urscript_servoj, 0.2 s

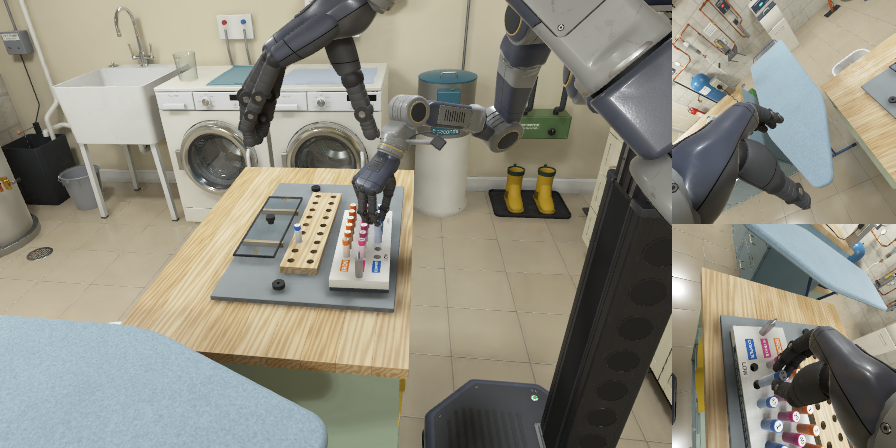R joints 71 24 -100 112 35 -70 -15, 383 -60 125, 0 0 -100, 62 79 0, 8, tips 15 35 124, 24 58 125, 6 58 126, -10 42 56, -22 41 51. L joints 81 90 -49 106 87 -96 23, 420 362 471, 0 0 -100, -100 0 0, 96, tips 15 12 123, 21 -106 124, 4 -106 125, -13 -107 122, -28 -104 102. Torso joints 684. Base. Camera 321 816 627, 15 -85 -50, -99 -15 -5
servoj([1.2457, 0.4275, -1.7460, 1.9554, 0.6035, -1.2229, -0.2694]) # right
rq_move(234) # right
set_thumb([0.015, 0.035, 0.124]) # right
set_index([0.024, 0.058, 0.125]) # right
set_middle([0.006, 0.058, 0.126]) # right
set_ring([-0.010, 0.042, 0.056]) # right
set_little([-0.022, 0.041, 0.051]) # right
servoj([1.4195, 1.5742, -0.8467, 1.8482, 1.5102, -1.6765, 0.3945]) # left
rq_move(0) # left
set_thumb([0.015, 0.012, 0.123]) # left
set_index([0.021, -0.106, 0.124]) # left
set_middle([0.004, -0.106, 0.125]) # left
set_ring([-0.013, -0.107, 0.122]) # left
set_little([-0.028, -0.104, 0.102]) # left
set_torso([0.684])
set_base([0.000, 0.000, 0.0000])

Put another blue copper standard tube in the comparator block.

servoj([1.2800, 0.4228, -1.7929, 1.9305, 0.5967, -1.1853, -0.2823]) # right
rq_move(255) # right
set_thumb([0.015, 0.046, 0.120]) # right
set_index([0.023, 0.053, 0.123]) # right
set_middle([0.006, 0.050, 0.122]) # right
set_little([-0.021, 0.041, 0.051]) # right
set_base([0.000, 0.000, 0.0001])
